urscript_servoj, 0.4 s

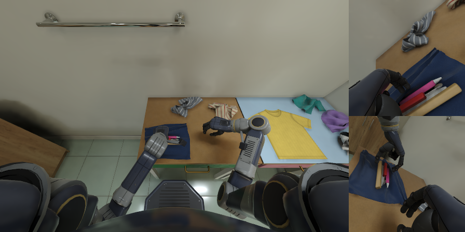R joints 21 8 6 103 54 -105 -75, 400 -188 873, 11 23 -97, 40 88 26, 20, tips 15 29 124, 24 64 125, 7 64 125, -10 40 66, -21 39 60. L joints -4 -6 -32 114 -25 -77 34, 382 51 834, 3 0 -100, -100 0 -3, 63, tips 15 -8 124, 23 -86 126, 6 -85 126, -10 -40 66, -21 -39 59. Torso joints 596. Base. Head 0 54. Camera 105 0 1447, 58 0 -81, 0 -100 0
servoj([0.3661, 0.1444, 0.1086, 1.8019, 0.9364, -1.8326, -1.3004]) # right
rq_move(203) # right
set_thumb([0.015, 0.029, 0.124]) # right
set_index([0.024, 0.064, 0.125]) # right
set_middle([0.007, 0.064, 0.125]) # right
set_ring([-0.010, 0.040, 0.066]) # right
set_little([-0.021, 0.039, 0.060]) # right
servoj([-0.0700, -0.1052, -0.5608, 1.9984, -0.4379, -1.3379, 0.5864]) # left
rq_move(89) # left
set_thumb([0.015, -0.008, 0.124]) # left
set_index([0.023, -0.086, 0.126]) # left
set_middle([0.006, -0.085, 0.126]) # left
set_ring([-0.010, -0.040, 0.066]) # left
set_little([-0.021, -0.039, 0.059]) # left
set_torso([0.596])
set_base([0.000, 0.000, 0.0000])
set_head([0.0016, 0.9508])

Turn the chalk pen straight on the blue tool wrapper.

servoj([0.3660, 0.1449, 0.1085, 1.8011, 0.9363, -1.8324, -1.3004]) # right
set_little([-0.021, 0.039, 0.059]) # right
servoj([-0.0792, -0.0669, -0.5773, 1.9550, -0.4259, -1.3566, 0.6193]) # left
set_thumb([0.015, -0.008, 0.125]) # left
set_middle([0.006, -0.086, 0.126]) # left
set_little([-0.022, -0.039, 0.059]) # left
set_base([0.000, 0.000, 0.0002])
set_head([-0.0008, 0.9508])
